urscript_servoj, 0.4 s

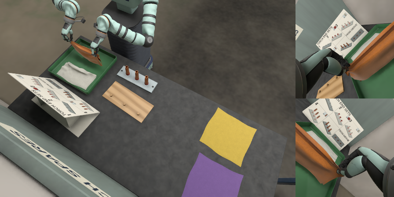R joints 55 38 -42 115 62 -117 103, 526 -111 151, 18 -1 -98, 98 -4 18, 0, tips 14 24 105, 17 35 103, 3 35 104. L joints 48 30 -32 115 57 -118 90, 525 104 151, 19 -1 -98, -98 4 -19, 0, tips 9 -39 102, 18 -44 105, 3 -51 104. Torso joints 278. Base. Camera 1015 725 1028, -38 -19 -91, -48 88 2
servoj([0.9635, 0.6608, -0.7341, 2.0108, 1.0805, -2.0454, 1.7892]) # right
rq_move(255) # right
set_thumb([0.014, 0.024, 0.105]) # right
set_index([0.017, 0.035, 0.103]) # right
set_middle([0.003, 0.035, 0.104]) # right
servoj([0.8419, 0.5163, -0.5631, 2.0118, 0.9900, -2.0640, 1.5630]) # left
rq_move(255) # left
set_thumb([0.009, -0.039, 0.102]) # left
set_index([0.018, -0.044, 0.105]) # left
set_middle([0.003, -0.051, 0.104]) # left
set_torso([0.278])
set_base([0.000, 0.000, 0.0000])

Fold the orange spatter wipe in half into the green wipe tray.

servoj([0.9562, 0.6614, -0.7226, 2.0549, 1.1839, -2.1423, 1.8558]) # right
set_thumb([0.015, 0.052, 0.093]) # right
set_index([0.015, 0.022, 0.095]) # right
set_middle([0.005, 0.030, 0.100]) # right
servoj([0.8299, 0.5150, -0.5520, 2.0657, 1.0926, -2.1804, 1.6401]) # left
set_thumb([0.015, -0.059, 0.092]) # left
set_index([0.016, -0.026, 0.096]) # left
set_middle([0.004, -0.044, 0.101]) # left
